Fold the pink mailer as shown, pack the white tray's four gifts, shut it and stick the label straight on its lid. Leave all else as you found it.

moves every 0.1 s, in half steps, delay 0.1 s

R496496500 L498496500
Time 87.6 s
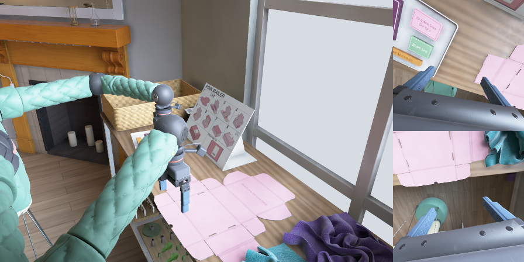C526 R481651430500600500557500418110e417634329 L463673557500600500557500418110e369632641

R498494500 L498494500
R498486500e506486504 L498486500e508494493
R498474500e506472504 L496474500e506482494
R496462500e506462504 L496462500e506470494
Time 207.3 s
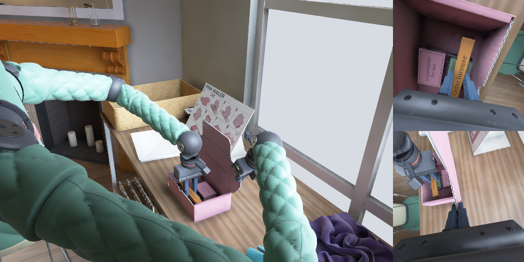C526 R533662473474584547587500549002e529618322 L492694494500600500412500453023e404619582

L495498502
L494500503
hold
hold
hold
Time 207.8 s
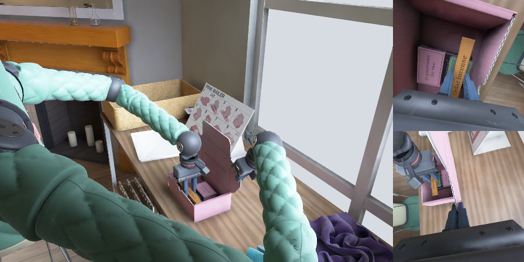C526 R533662473474584547587500549002e529618322 L491695494500600500412500453023e404619583

L498496499500500500513
hold
hold
L497498501
L497474501
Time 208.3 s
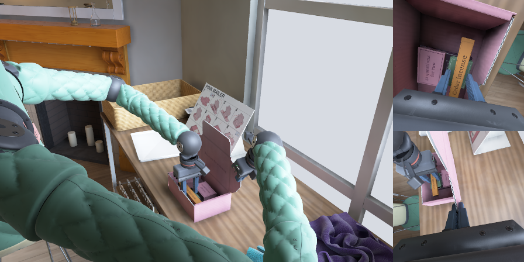C526 R533662473474584547587500549002e529618322 L491695494500600500412500453036e404619583

L497424501e506464510
L495380504498500499500e504442518
L491366511495500497500e489440524
L487366520490500494503e470446529
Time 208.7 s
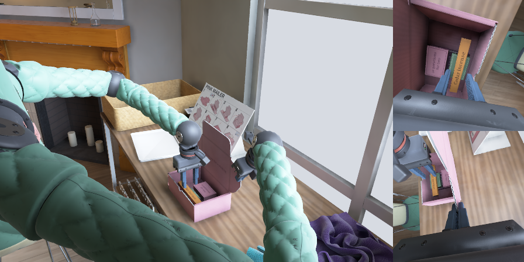C526 R533662473473584547587500549002e529617322 L491681494501600500412500452036e404612585

L483368531485500494500e450448536
L481372538480500491500e439454535
L487374541476500489500e433458534
L496376541474500485505
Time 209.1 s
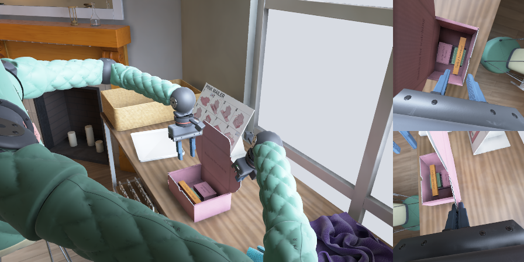C526 R533662473474584547587500549002e529617322 L488654500506599490412500452039e394601592

L509378546467500482500
L532392557462500481500
L561426571462500481500
L580468565469500485497e491522500
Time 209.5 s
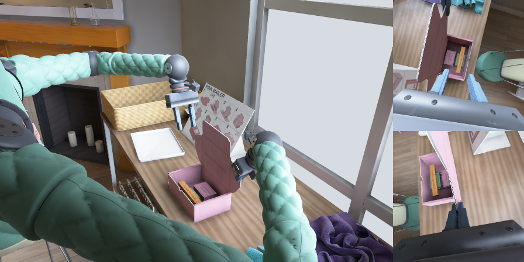C526 R533662473474584547587500549002e529617322 L490630510518593468412500452044e378595598

L580510545477500487500
L568544513486500492491
L545570481
L524574465501500494486
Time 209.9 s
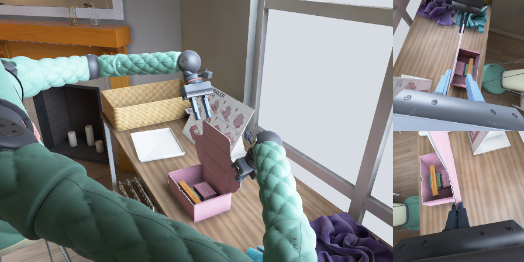C526 R533662473473584547587500549002e529617322 L506630520525584452412500453034e378600597

L511564463506500485500
L504544472515500474496e495520497
L495524484523498458500
L490506492529498443500
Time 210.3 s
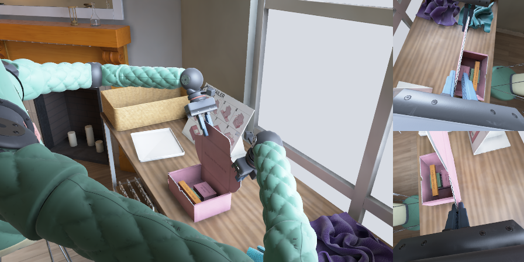C526 R533662473474584547587500549002e529617322 L510643513533583456412510453016e379607595

L487504495533500436500
L487504495533500436500
L488506493531500440500
L490508492531500440497
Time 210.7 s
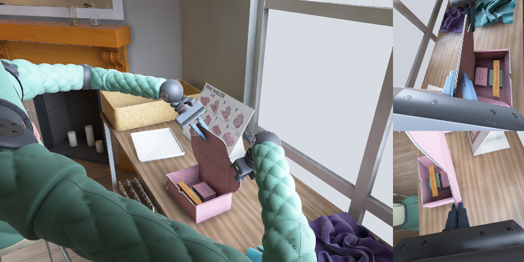C526 R533662473475584548587498549003e529618321 L509644512566570474426554460017e368611597

L492510493530500441500
L491512495530500441500
L493510496528500445500
L495510497526498448500
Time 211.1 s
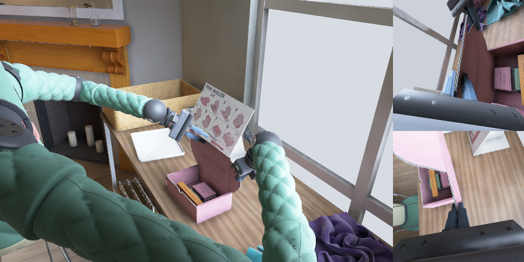C526 R533662473474584548587499549003e529618322 L507645511589543486455586476015e356626593

L497510498525498450500
L498512499523498454500
L499512502523498455500e463600438
L499508502522498457500e468590439
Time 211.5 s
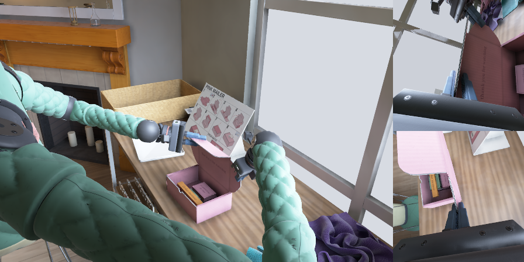C526 R533662473474584548587499549002e529618322 L506647511599512491488599494015e346646584

L500508500519500462500e471590433
L500506500516500468500e472596423
L500506500515500469500
L500504500512498470500
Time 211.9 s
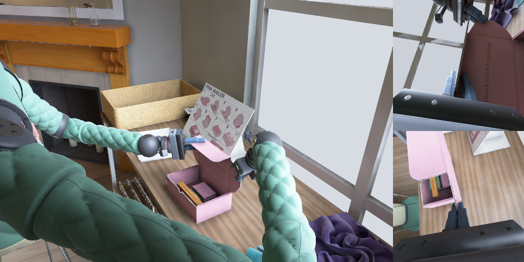C526 R533662473474584547587500549002e529618322 L506649511599487491514599508015e339662572

L499506502510498474500e475618367
L499508502510498478500e484596384
L500506504510498483500e499552436
L502506505506498485500
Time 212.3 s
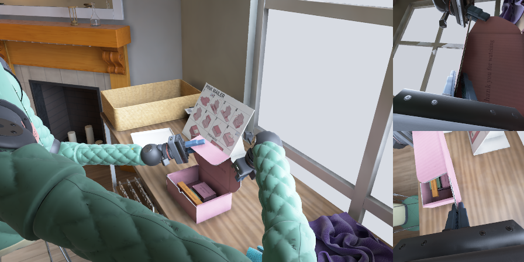C526 R533662473474584548587499549002e529618322 L507650510595471488531594517015e334683550

L501502503506498485500e523474538
L501500503507498483500
L499502502507500483500
L499502502507500483500
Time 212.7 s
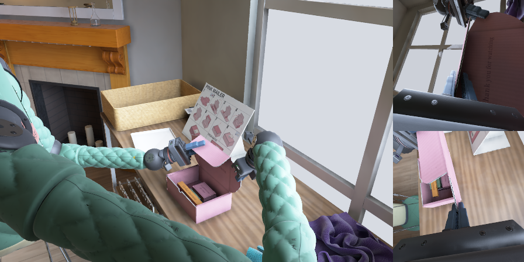C526 R533662473474584547587500549002e529618322 L507651511592462487540589522015e336681553

hold
hold
hold
L498498503497500505503
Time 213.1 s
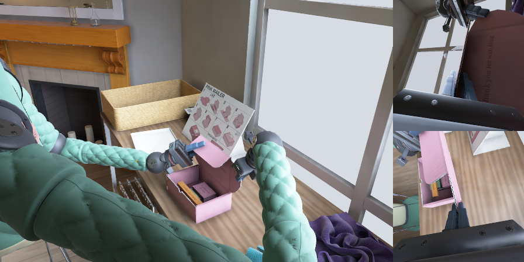C526 R533662473474584547587500548002e529618322 L507651511589456486546585525015e338677558

L498496503494500510500
L497496501491498511500
L496496500490498513500
L497496501492498514500
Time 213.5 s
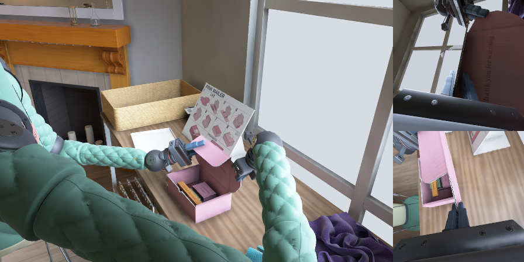C526 R533662473474584547587500549002e529618322 L507651511591461487541588523018e336680554

L496494500493498512500e490544435
L494492499491500511500e497516476
L494492499491500511500e506482526
L497490498490500515500e519436589
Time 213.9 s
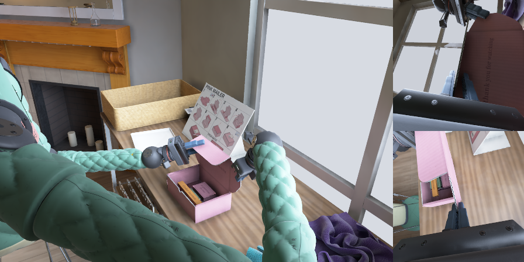C526 R533662473474584547587500549002e529618322 L506650511595469490532593518018e332687543

L495494497487498523500e530404619
L493494501484498528500
L491496500484498530500
L488490498482498533500
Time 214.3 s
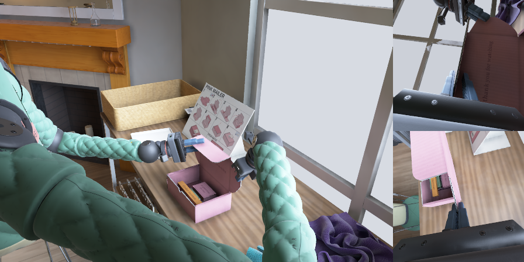C526 R533662473473584547587500549002e529618322 L506649511598482493518598509018e336670564

L483486497480500539500
L473480499477500546508
L455468507472500551500
L439460512471500552512
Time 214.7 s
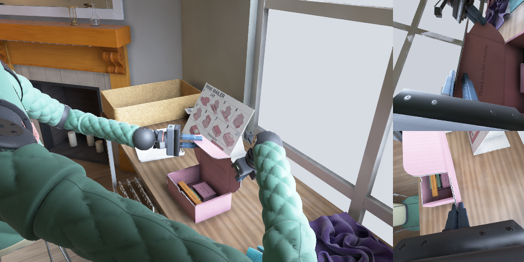C526 R533662473474584547587500549002e529618322 L502647510600508495491599495018e342648582

L440460522471500552500
L451468530471500552503
L469484540469502551500
L484494550470502550500
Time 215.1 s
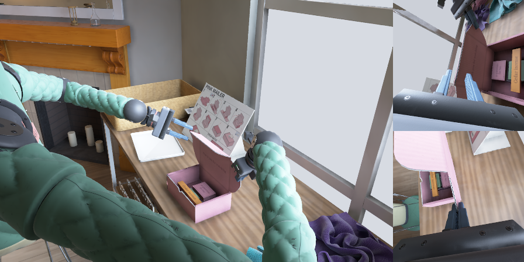C526 R533662473474584547587500549002e529618322 L491640515590542491457586474033e341621595

L493500558470500550500
L495502559472500551500
L497502560471500552505
L495502563467500555500
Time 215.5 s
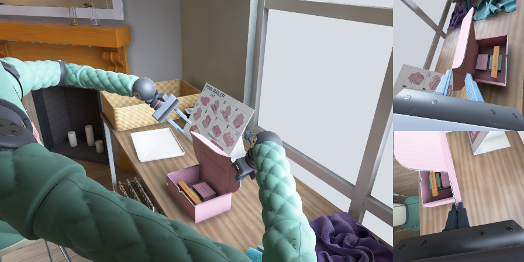C526 R533662473474584547587500549002e529618322 L489640526570568478430559459033e340605600

L494504565466500557500
L494510565467500555500
L501536556474502547500
L509580542483502531500e550530493
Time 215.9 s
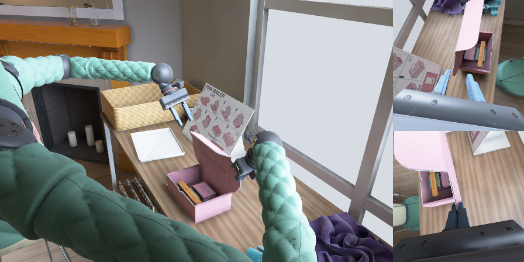C526 R533662473474584547587500549002e529617322 L488642541541582461415518450038e345600601

L520602509491500516496e551540490
L534586468
L535552449502500501482
L524522456502500501500
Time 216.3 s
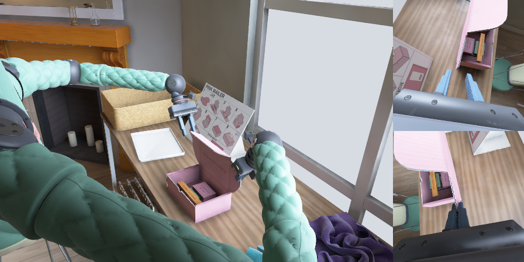C526 R533662473474584547587500549002e529618322 L492659544528583452414500450034e354606600

L511502476500498500484
hold
L498496495501500498500
hold
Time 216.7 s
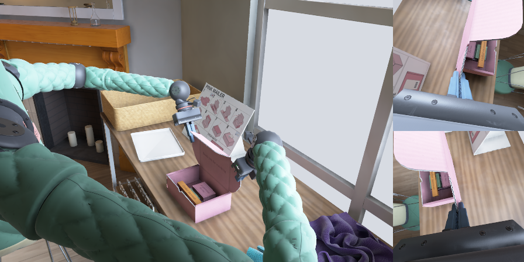C526 R533662473474584547587500549002e529617322 L495663538528584453414500449002e358609599

hold
hold
R495498502500512500500 L495496493500486500500
R490498501500528500500e499498497 L490496490500468500500
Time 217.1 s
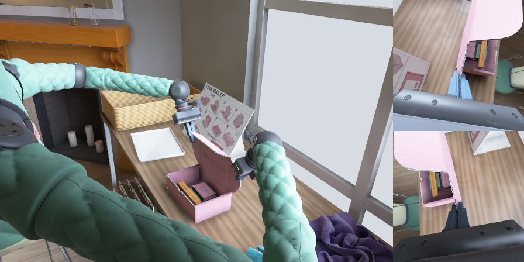C526 R533662473474584547588500548002e529618321 L495662538528584453414500449002e358609599

R482498499500546500500 L485496482500450500500
R474498497501560498500 L481496476500440500500
R467498498501568498500 L482496471500432500500
R468498500500568500500 L484496471500432500500
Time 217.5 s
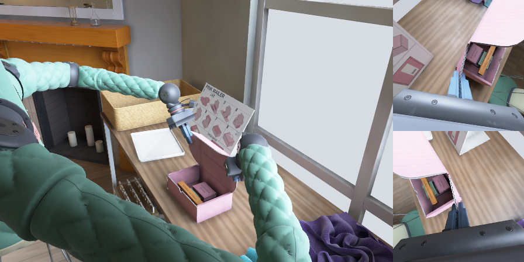C526 R530662472493584554599500514002e527617317 L492662535543584467439500421002e351608599

R470500504500566500500 L489498471500434500500
R471502507500566500500 L493500471498434499500
R471502511500566500500 L497500469498434499500e541534488
R473500512500568500500 L500496468498432499500
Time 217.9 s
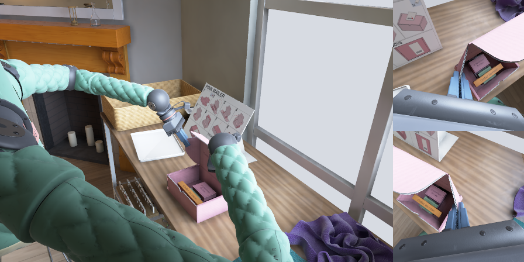C526 R524662473519584551594499466003e526622318 L490662530554584491484500401002e350611598

R473500515501568498500 L500496468499432497500
R473500515505566496500e499552580 L500498468501434494500
R472504514509562489500e495554579 L498502467504438489500
R470508509514556483500e484560569 L495506468507444479500
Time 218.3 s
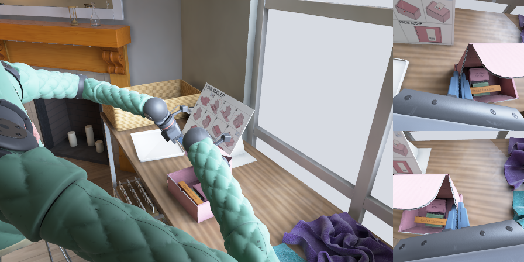C526 R519662476542583538568499426003e526632332 L490663524554582518531501405002e362620595

R467516502522546473500e477564546 L486514467511454467500
R464522494527530464500e470558517 L477520471516468459500
R467530486529516456500e468550491 L472526476521484454500
R470532484527506456500e467542477 L472530480523494454500
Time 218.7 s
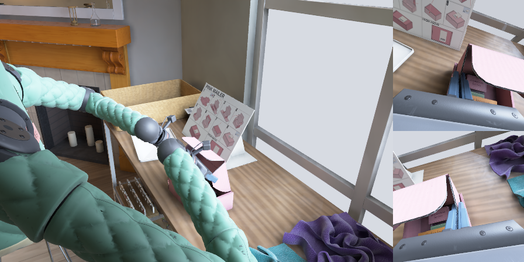C526 R513666476567566535545502411003e521644341 L487666519563566542557498418002e368634588

R475536484525502455500e469540474 L475534484525498455500
R478536486524500456500e469536478 L477534487524500456500
R483536486521500459500e474532481 L481534489524502461500
R488530489517498466500e478524486 L486528492520502468500
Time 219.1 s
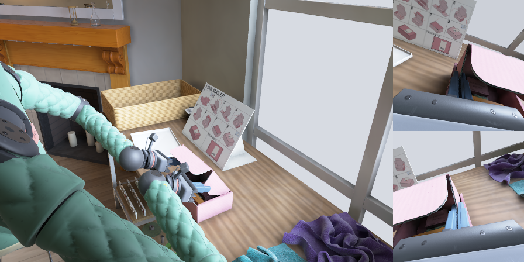C526 R508674473583535544545505411002e515652336 L483674516579534551556495418002e360644584

R493518492510500478500e488514493 L491518495513502480500
R497506494503500490500
R499498497
hold
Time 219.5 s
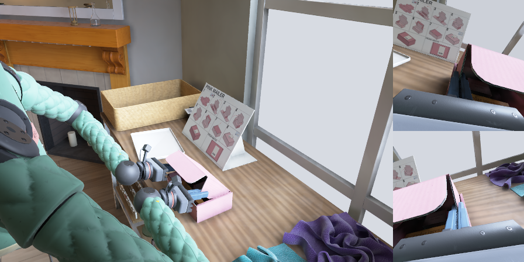C526 R507677472586521547547504412002e512655333 L481677515582521553555495416002e357648582

hold
L497496498
R500498500
R502498501
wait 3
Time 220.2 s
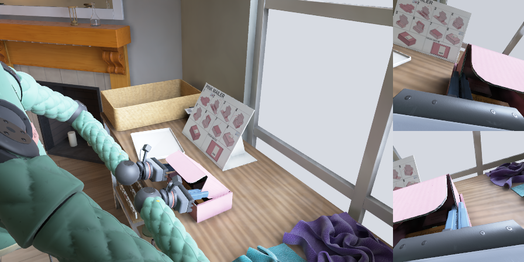C526 R507677473586521547547504412002e512655333 L481677515582521553555496417002e357648582

R501498498501502498516
hold
hold
hold
R480492487
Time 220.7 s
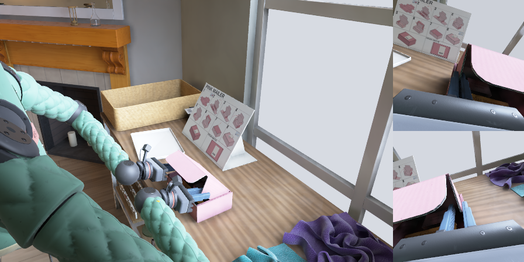C526 R507677473586521547547505412018e512655333 L481677515582521553555495417002e357648582

R447484468e490510492
R447474448494494510506e499486461
R489466430485482526500e518432409
R535460424479474538507e534378373
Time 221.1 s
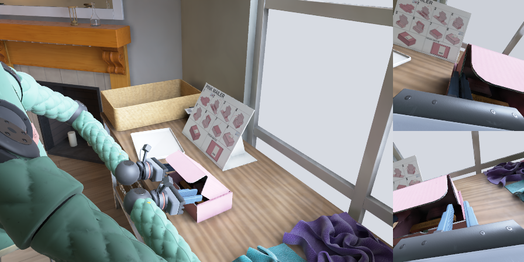C526 R499674465583526548549504413024e511656330 L481677515582521553555495417002e357648582

R562464429477468546500e532350367
R567470457477468546510e529354397 L499498497
R568476490476468546500e530372441 L498502499500500496500
R561480518477470545511e536394485 L497504501501500494500
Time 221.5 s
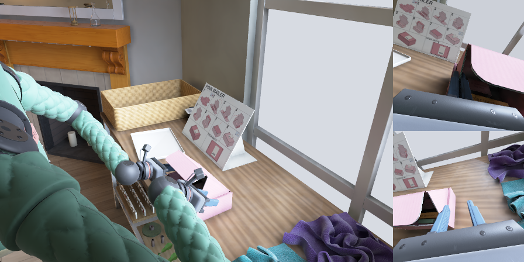C526 R511668454559558557565508425041e517629306 L481677515582521553555495417002e357648582

R559486533478470543500 L496504500504500493500
R555488537479472541511 L496502500503500495500
R553488541478472543500 L497502498503500495500
R550488542477472542512e537470562 L497502498501500494500
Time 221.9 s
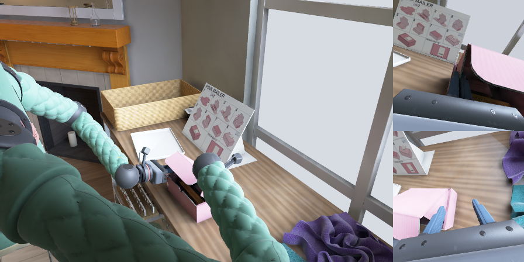C526 R524666461526580555576518437063e524610305 L481678515583517553555495416002e356649581

R538490555477470542500e537498587 L497500498501500494500
R520496575477468546509e541510619
R493500599477470545500e543516650 L497498501
R466508614480474539509e535524664 L497498501
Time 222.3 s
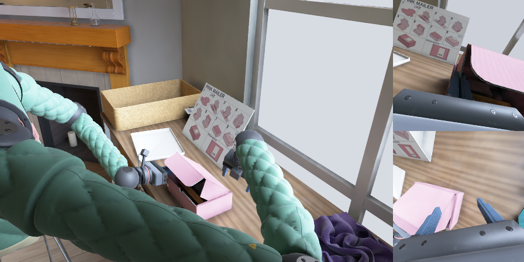C526 R531665474488590542580534450084e532607322 L481679515583514554555495417002e356650581

R446516619483478531500e524530667
R441518618484478530503e513534667
R438538603486482524500e498542648
R438568575491490516500e486552611
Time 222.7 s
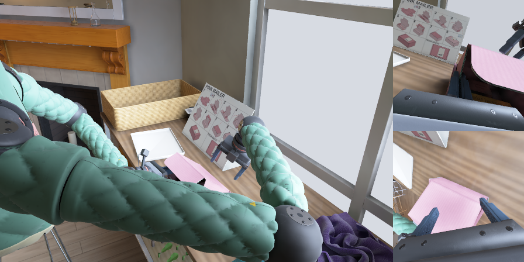C526 R521669499461588526578547458096e537612354 L481679515583514554555495416002e356650581

R449572543496496507500e485546565
R470550518
R488520505
hold
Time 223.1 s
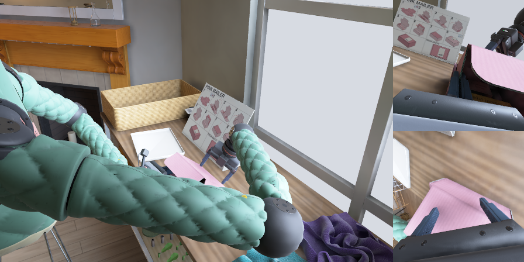C526 R512681507456587522577549459096e535619369 L481679515583514554555495416002e356650581

hold
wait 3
R497498496 L502496497
hold
hold
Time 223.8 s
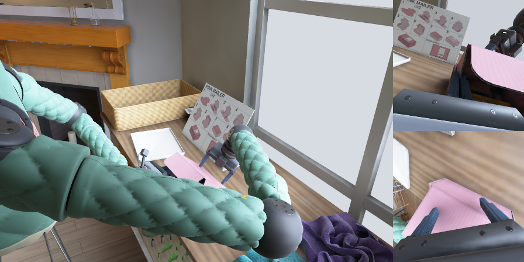C526 R512682507456587522577549459096e534620369 L481679515583514554555495417002e356650581

hold
L500496496500502500516
hold
L500496496501500498500
hold
